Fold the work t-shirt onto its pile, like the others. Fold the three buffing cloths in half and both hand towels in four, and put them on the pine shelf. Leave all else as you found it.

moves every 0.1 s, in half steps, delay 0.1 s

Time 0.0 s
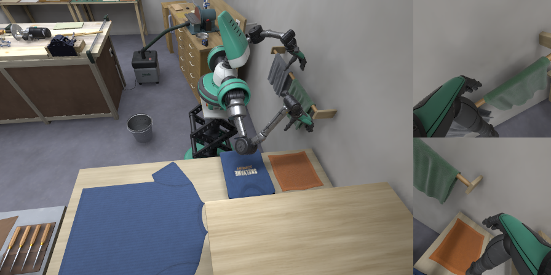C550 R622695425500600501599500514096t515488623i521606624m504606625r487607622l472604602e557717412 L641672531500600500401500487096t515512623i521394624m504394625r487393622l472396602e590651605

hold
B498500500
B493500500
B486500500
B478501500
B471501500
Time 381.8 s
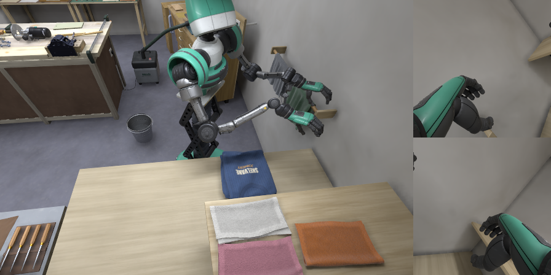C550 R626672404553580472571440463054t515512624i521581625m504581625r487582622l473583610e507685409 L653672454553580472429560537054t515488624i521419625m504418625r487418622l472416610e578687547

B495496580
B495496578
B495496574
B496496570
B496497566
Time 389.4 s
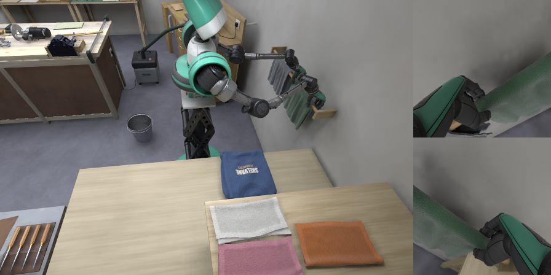C550 R666703483503600500599497514017t515526625i521558626m504558626r487559621l472558611e567671438 L658703539503600501401503487021t515474625i521437626m504437627r487439622l472441610e552666564

Rl501495498
hold
Rr500498499
Rl501496499
hold
L496498501
Rr501499500
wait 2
R494496499 L496496501
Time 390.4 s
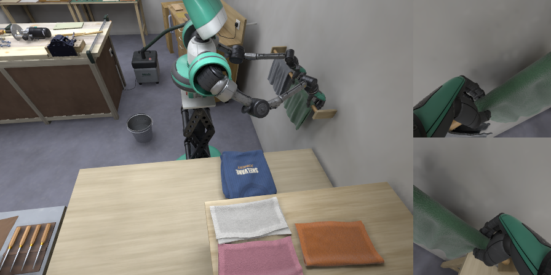C550 R666703483503600500599497514017t515526625i521558626m504558626r488558621l472558610e567671438 L658703539503600501401503487021t515474625i521437626m504437627r487439622l472441610e552667564

R494494499 L496494501
R494490499 L496492501
R494488499 L496488501
R494486499 L496486501
R494484499 L496484501m500507497
R494482499 L494482499t501482495
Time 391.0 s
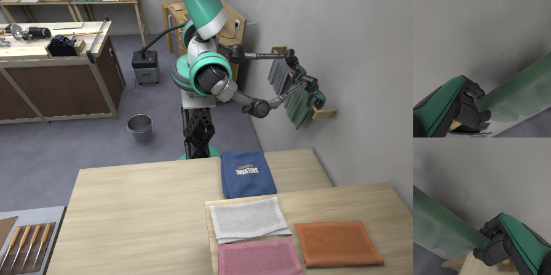C550 R666703483502600500599498514017t515526625i522558626m504558626r488558622l472558610e567671438 L658703539503600501401503487022t515474625i521437626m504437627r487439622l472441610e552667564

R494478499 L493480500i499509497
R494476499 L493478500
R493474500 L493476500
R493472500 L493476500
R493470500 L493476500
R493468500 L492480498
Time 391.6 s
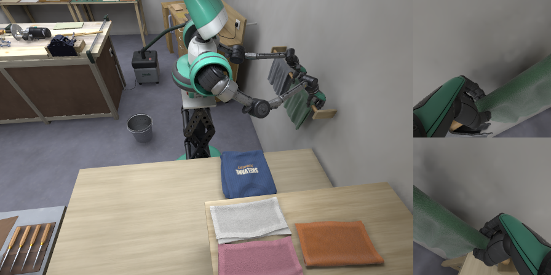C550 R666703483502600500599498514018t516526625i522558626m504558626r488558622l472558610e567671438 L658701539503600500401503487024t515476625i520437626m504436627r487439622l472443609e552667565

hold
hold
Lr500501500
hold
hold
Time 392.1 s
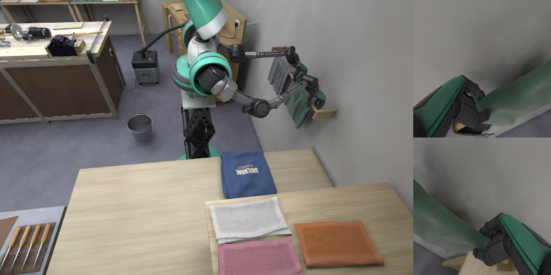C550 R665703483502600500599498514019t516526625i522560627m504560627r488559622l472558610e567671438 L659698539504600500401504487017t514473625i520441624m504440625r487440621l472443609e553666565

R496470501 L491504501
R496468501 L491502501r500501500
R496466501 L493502500
R496466501 L493502500
R496466501 L491502501
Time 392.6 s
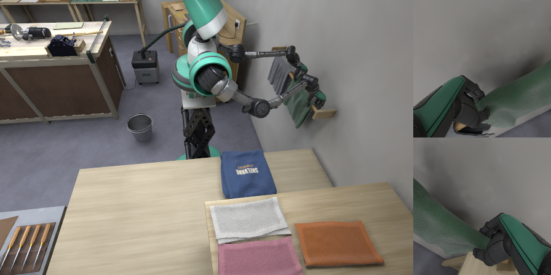C550 R665702483501600500599499514020t516526625i522561627m504560627r488560622l472558610e567671438 L659697539504600500401504487012t514470624i520443624m504442625r487442621l472443609e553665565

R496466501 L491502501r500501500
R496466501 L493502500
R496466501 L493502500t502489497
hold
R497472502 L491504501r500501500
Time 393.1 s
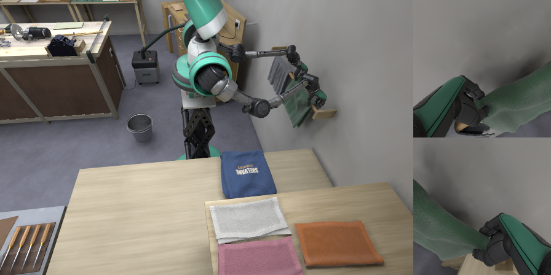C550 R665700483502600500599498513024t516524625i522563627m504563628r488560622l472554609e567670438 L659696539504600500401504487006t515464623i520443624m504443624r487443621l472443609e553665565

Rl500499500 L493502500i500504499
R496496501 L496502501m500502500
R497504499 L500502500
Rl500499500 L502500499t501493498r500501500
R499504498 L500498500i500505499m500503499
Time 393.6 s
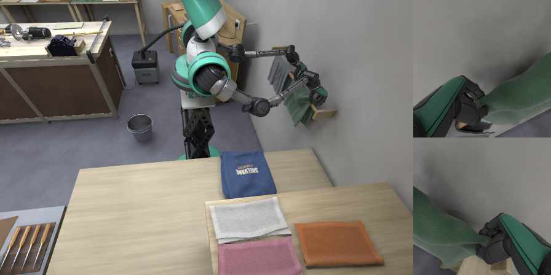C550 R665696483504600500599496513005t515535623i521554625m504556625r488557621l473553609e568669438 L657696539504600500401504487004t515462622i520442624m504443625r487443621l472443609e553665565

Li500505499
R499502498 L500498500i500506499
R499500498i499493498l500499500 L500496500t501492498i500506498r500501500
Lm500503499
R500500500t501509498 L499496498i500506498
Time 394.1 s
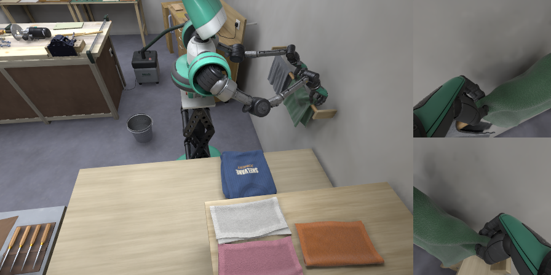C550 R665695483503600500599497513005t515535623i521554625m504556625r488557621l473552609e568669438 L658696539503600500401503487004t515462623i521443625m504443625r487445621l472443609e553665565

R498498501t501510498m500496499 L499496498m500504499
Rm500496499l500499500 L500494500t501491497r500501500
R499498498i500493498m500495499 Li499507498
Rt501511496i500492497 L500496500
R500496500m500495498
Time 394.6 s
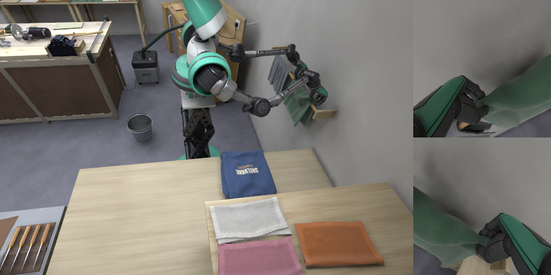C550 R665695483503600500599497513004t515535624i521553625m504555626r488557621l473551609e568669438 L658695539503600500401503487003t515462623i521443625m504444625r487446621l472443609e553665565

R500496500i499492497m500495498l500499500 L497496499m500504499r500501500
R500496500 L497494499
Lt501490497i500507498
R498494501t501512497 L500494500m500504498
R498494501 L500494500r500501500
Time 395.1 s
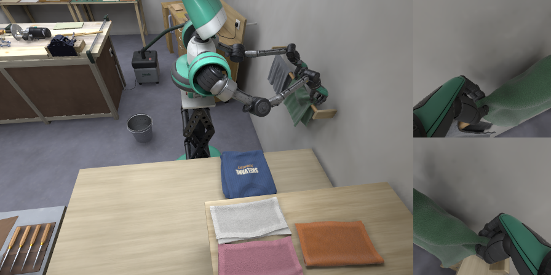C550 R665694483503600500599497513003t515535623i521553625m504553625r488557621l473550609e568669438 L657694539503600500401504487003t515462623i521444625m504445626r487447621l472443609e553664565

R500492500 L500492500
R499494498i499491497m501496498
Rt501512496 Lm501504498
Lr500501500
R500498500
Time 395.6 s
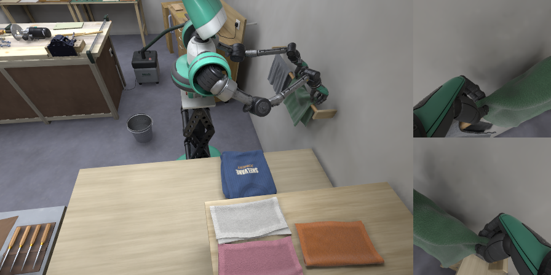C550 R665693483503600500599497513003t515535624i520553626m504553625r488557621l473550609e568669438 L657693539503600500401503487003t515462624i521444625m504445625r487448621l472443609e554664565

hold
hold
Lr500501500
hold
hold
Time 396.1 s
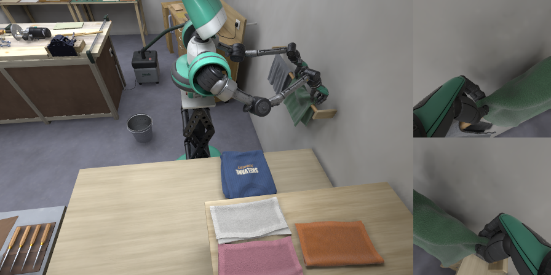C550 R665693483503600500599497513003t515535624i520553626m504553625r488557621l473550609e569668438 L658693539503600500401503487003t515462624i521444625m504445625r487449621l472443609e554664565

hold
Lr500501500
hold
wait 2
Lr500501500
Rt502520493i500487495m500494497r500498499l500499500 Lt502482493i499511496m500506497r501502499l500501500
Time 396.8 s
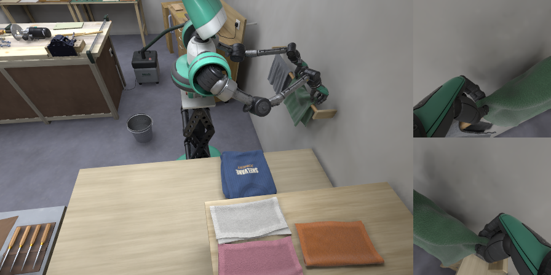C550 R665693483503600500599497513003t515535624i520553626m504553625r488557621l473550609e568669438 L658693539503600500401503487003t515462624i521444625m504445625r487450621l472443609e554664565

Rt503528488i499482492m500491496 Lt503474488i499516493m500509496r501503499
Rr500498499 Lt503474488
Rt503528487i497482492l500499499 Lt503474488l500501500
Rt503528487m501491496
Lt503474488i499516493m501509496
Rt503529487i496482492 L500498500l500501500
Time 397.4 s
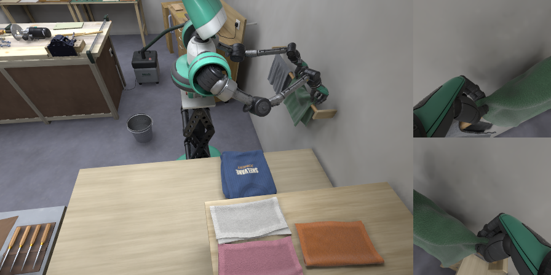C550 R665693483503600500599497513000t515536624i523552626m504552625r488555620l473548608e569669438 L658693539503600500401503487001t515461623i521444625m504445625r488453620l472445609e554664565

R499492498m501490495 L500492500i499517493
R499480498 L500480500501500497500
R498466497501500494500i496482492 L498466501l500501500
R496454498502500492500 L497456502501500494500t504473488
R493450497502500492500i496481492 L494450502501502490500m500510496
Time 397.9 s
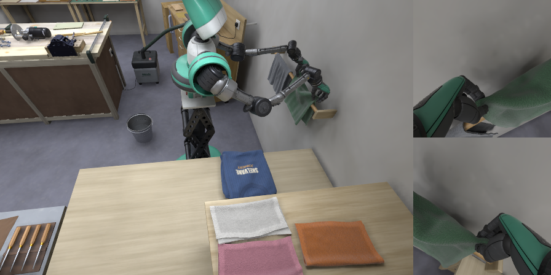C550 R665688482506600501599494513000t515536624i523551626m504551626r488555620l473548608e569668437 L658688539505600501401505487001t515461623i519444625m505445626r488453620l472446609e554663565

R492448498501500487500 L491448501501500487500l500501500
R490450499502500484500t503530487 L488450500503500486500
R487450499502500484500t504531486i497481491m501490495e496500479 L487450502502500484500t504473487i500518493e494500528
R487450499503500486500 L486450500502500484500l500501500e494496530
R484450498502500484500 L484450498502500484500
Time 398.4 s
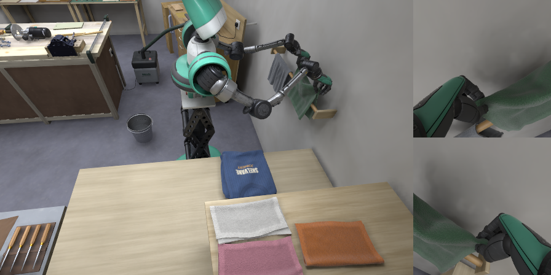C550 R663674482518598503597481512000t515536624i521552626m504551626r488555620l473548608e568668433 L656674539518598503403519487001t514461623i518444626m504445626r488453620l472447609e552663570

R483452499500500486500 L481452500503500486500m501510495
R480452499501500487500 L479452502501500487500t505472487l500501500
R477454501501500487500t504530487 L478454503501500487500
R475454502501500487500 L475456502501500487500m501511495
R472456501501500487500 L472456501501500487500i503519492l500501500
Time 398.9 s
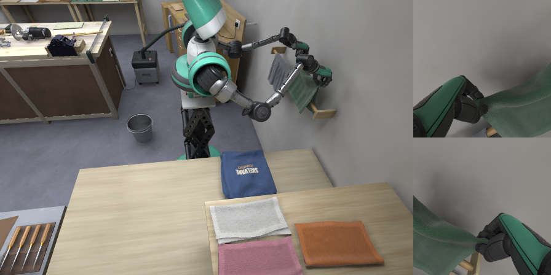C550 R658661482531595504594468512000t514537624i521552626m505551626r488555620l473548608e567669429 L651661540531595504406532488001t514460623i516444626m504446626r488453620l473448609e550664576

R471458503501500487500 L469458504503500486500
R467462505503498486500 L465462501503500486500
R463464505502500484500 L462466504503500486500l500501500
R457468504502500484500 L457470504502500484500
R454472504501500487500 L454472504500500486500
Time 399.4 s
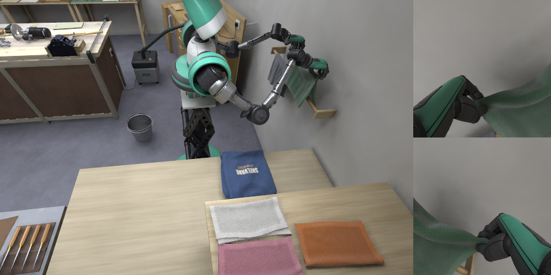C550 R650650483544589506589455511000t514537624i521553626m505551626r488555620l473548608e565671426 L642650540544590506411545488001t514460623i516444626m503446626r488453620l473450609e547666581

R453478505501500487500 L453476505501500487500l500501500
R451482506500500486500 L452480503503500486500e475510528
R458488506502500489500 L459488503502500489500
R469490504502500492500 L468492502500502493500l500501500
R482494502 L481496500501502497500
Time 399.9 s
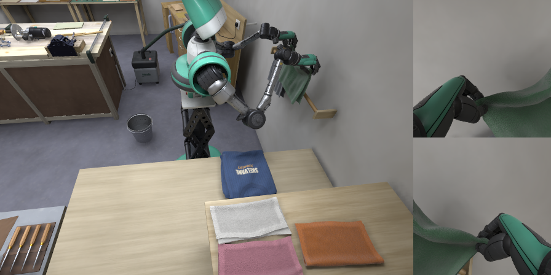C550 R638645484555583508583445510000t514537624i521553626m505551626r488555620l473548608e560675423 L631645542555583507418555489001t514460623i516444626m503446626r488454620l473451609e540670587

hold
R500500500 Ll500501500
hold
L500500500
hold
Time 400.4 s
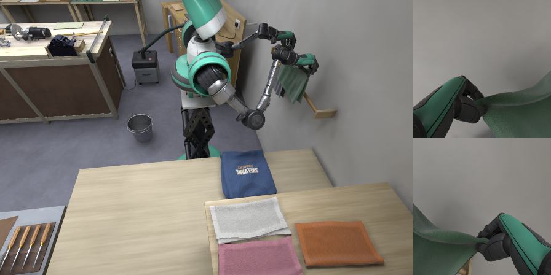C550 R637645484555583507582444510000t514537624i521553626m505551626r488555620l473548608e560676422 L629645541556583507418556490001t514460623i516444626m503446626r488453620l473452609e539671588

hold
hold
hold
hold
hold
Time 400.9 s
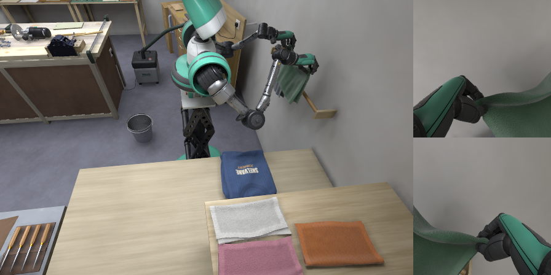C550 R637645484555583507582444510000t514537624i521553626m505551626r488555620l473548608e560676422 L629645542556583507418556490001t514460623i516444626m503446626r488454620l473452609e539671588

hold
hold
hold
hold
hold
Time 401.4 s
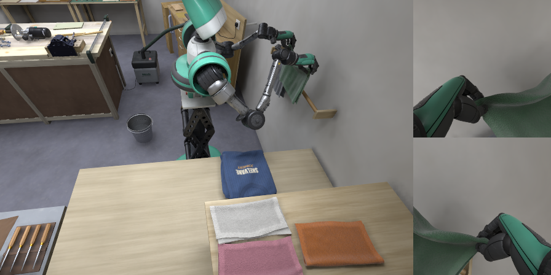C550 R637645484555583507582444510000t514538624i521553626m505551626r488555620l473548608e560676422 L629645542556583507418556490001t514460623i516444626m503446626r488454620l473452609e539671588

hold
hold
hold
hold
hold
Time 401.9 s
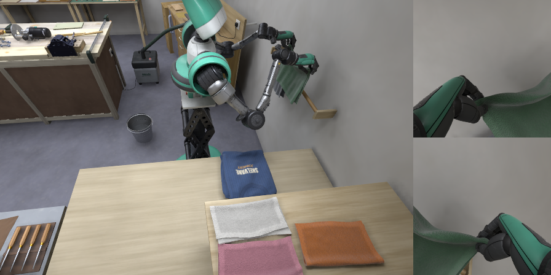C550 R637645484555583507582444510000t514538624i521553626m505551626r488555620l473548608e560676422 L629645542556583507418556490001t514460623i516444626m503446626r488453620l473452609e539671588

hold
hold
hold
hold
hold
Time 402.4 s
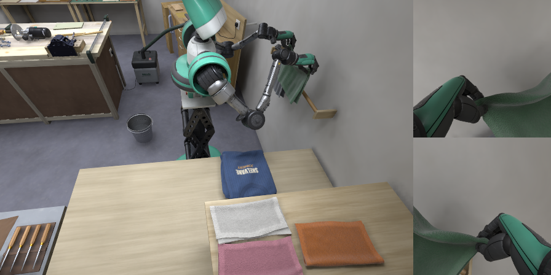C550 R637645484555583507582444510000t514538624i521553626m505551626r488555620l473548608e560676422 L629645542556583507418556490001t514460623i516444626m503446626r488453620l473452609e539671588

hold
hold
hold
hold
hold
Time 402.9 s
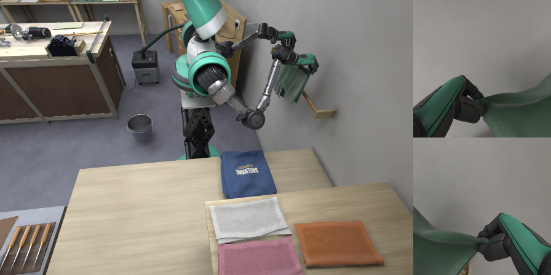C550 R637645484555583507582444510000t514538624i521553626m505551626r488555620l473548608e560676422 L629645542556583507418556490001t514460623i516444626m503446626r488454620l473452609e539671588

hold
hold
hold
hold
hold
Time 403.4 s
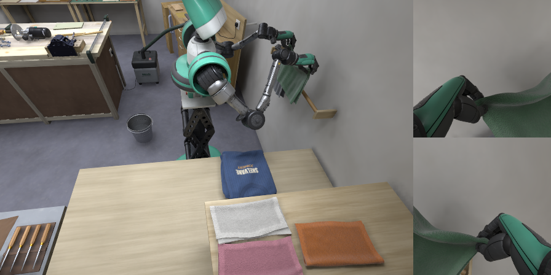C550 R637645484555583507582444510000t514538624i521553626m505551626r488555620l473548608e560676422 L629645542556583507418556490001t514460623i516444626m503446626r488454620l473452609e539671588

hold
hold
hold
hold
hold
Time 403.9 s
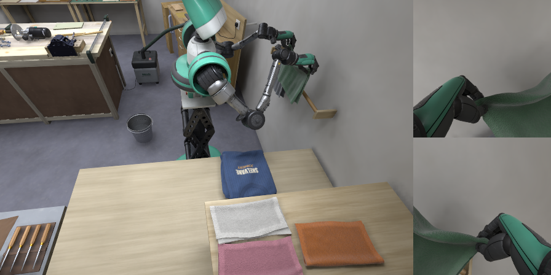C550 R637645484555583507582444510000t514538624i521553626m505551626r488555620l473548608e560676422 L629645542556583507418556490001t514460623i516444626m503446626r488454620l473452609e539671588

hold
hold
B500500499
B500500495
B500500490
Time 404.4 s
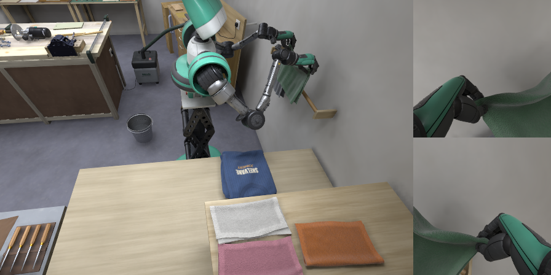C550 R637645483555583507582444510000t514538624i521553626m505551626r488555620l473548608e560676422 L629645541556583507418556490001t514460623i516444626m503446626r488454620l473452609e539671588

B501501485
B501501480
B500501475
B500501471
B501502467
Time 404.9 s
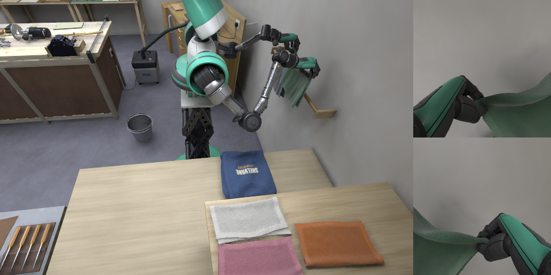C550 R636645474556583503583444504000t514538624i521553626m505551626r488555620l473548608e555676418 L633645532556583503417556496001t514460623i516444626m503446626r488453620l473452609e545671585

B501502462
B501502458
B502502454
B502502450
B502502446
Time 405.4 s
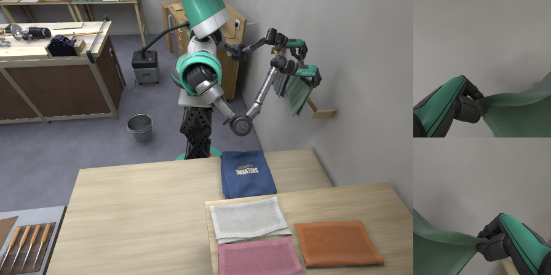C550 R631644453556583494582444491000t514538624i521553626m505552626r488555620l473548608e543676411 L637645511556583494418556509000t514460623i516444626m503446626r488454620l473452609e558671578

B502502442
B502503439
B501503436
B502503432
B502503429
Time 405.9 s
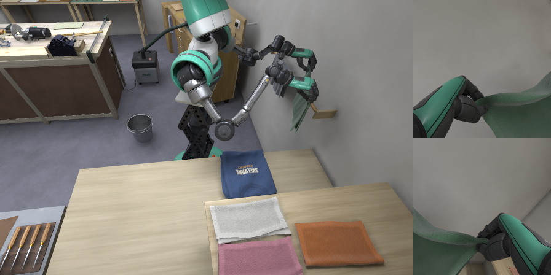C550 R618645424553583482578444472000t513537624i521553626m505552626r488555620l473548608e524676404 L637645479553583482422556528000t515460623i516443626m503446626r488454620l473452609e576671563

B502503427
B502503425
B503503422
B502504420
B502504419
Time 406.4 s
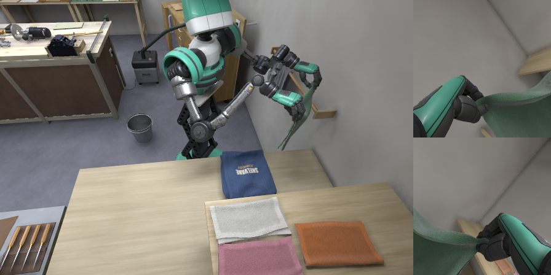C550 R593645394546583468567444451000t513537624i521552626m505552626r488555620l473548608e498676402 L627645441545583467433556549000t515460624i516443626m503447626r488453620l473452609e592671540

B503503417
B503503416
B502504415
B502504414
B503504413
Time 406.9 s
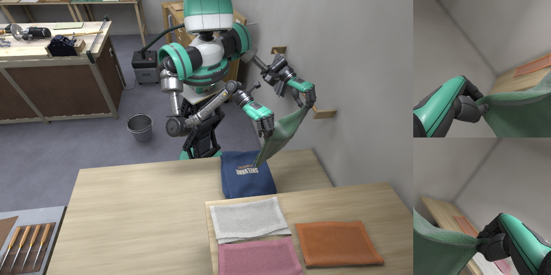C550 R557645370533583455548444433000t512537624i521552626m505552626r488555620l473548608e469676408 L604645404533583455452556567000t516460624i516443626m504447626r488453620l473452609e602671509

B503504413
B503504414
B503503414
B503503414
B502504415
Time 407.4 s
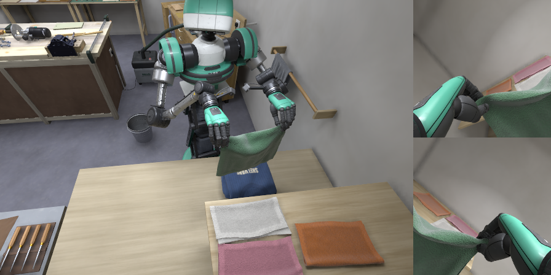C550 R514645359517583447524444421000t512537624i521551626m505552627r488555620l473548608e443676423 L570645376516583446476556579000t517460624i516443626m504448626r488453620l473452609e602671476

B502504417
B502503418
B503503420
B503504422
B502504423
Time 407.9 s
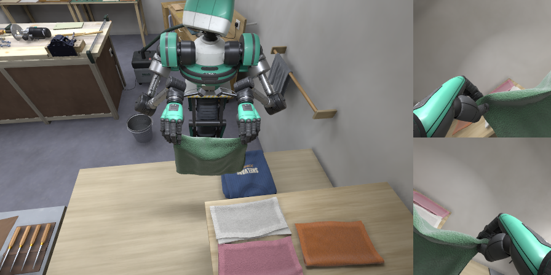C550 R472644362499583444498444417000t511537624i521551626m505552627r488555620l473548608e424676445 L530644361499583444502556583000t518459624i516443626m504448625r488453620l473452609e591671446

B502503425
B502503429
B502503432
B502503434
B502502437
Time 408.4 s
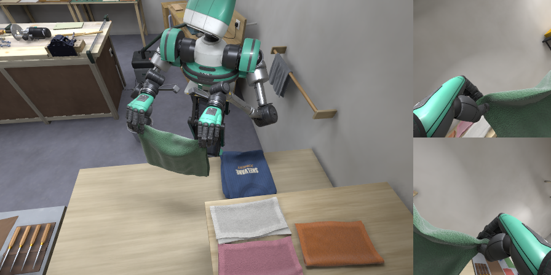C550 R437644375484583446476444421000t511537624i521550626m505552627r488555620l473548608e413676468 L493645358484583446524556579000t518459624i516443626m504449625r488454620l473452609e574671423

B502502441
B502502445
B501503448
B501502452
B501502456
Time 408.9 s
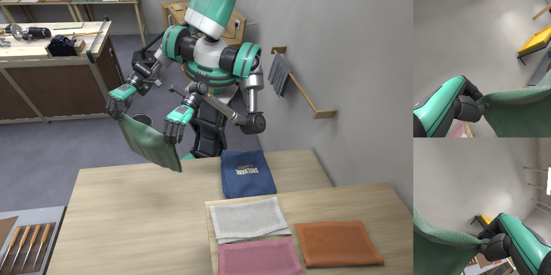C550 R413645391473583451459444428000t510537624i521550625m505552627r488555620l473548608e410676488 L464645363473583451541556572000t519459624i516443626m504449625r488453620l473452609e557671409

B501502460
B501502465
B501501469
B501501473
B501501478
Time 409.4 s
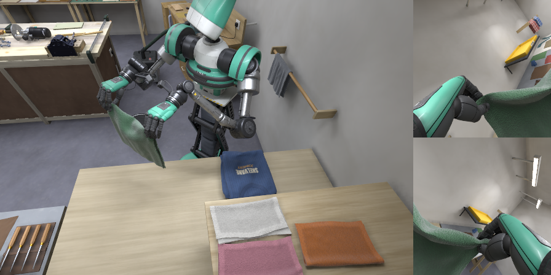C550 R400645404467583455450444434000t510537624i521550625m505553627r488555620l473548608e410676502 L446645369466583455550556566000t519459624i516443626m504449625r488454620l473452609e544671402

B501501483
B500500488
B500500493
hold
hold
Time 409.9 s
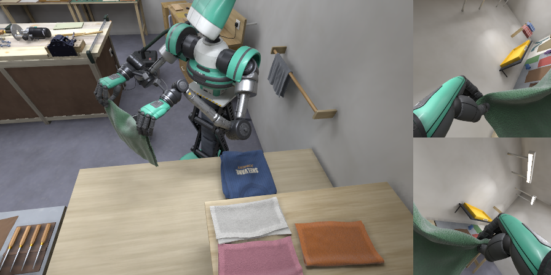C550 R396645410464583457447444437000t510537624i521550625m505553627r488555620l473548608e410676507 L440645372464583457553556563000t519459624i516443626m504449625r488454620l473452609e538671399

hold
R500502500 L500502500
R500510500e508516495 L500510500e493520507
R501522502e513534491 L500522500e487538513
R501534502e514548488 L500534500e485552514
